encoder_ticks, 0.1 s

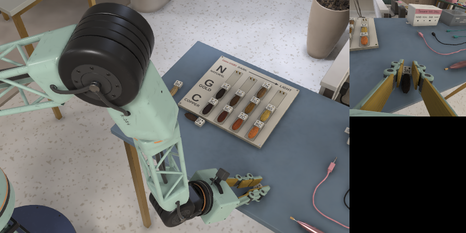R joints -24 61 115 -42 -54 3, 761 534 30, 36 76 -54, 90 -43 0, 25. Torso joints 227. Camera 914 -45 1082, -38 49 -78, 81 58 -3
1770,2744,3354,1570,1431,2083,25,227

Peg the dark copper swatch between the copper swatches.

1769,2732,3360,1568,1436,2088,0,228
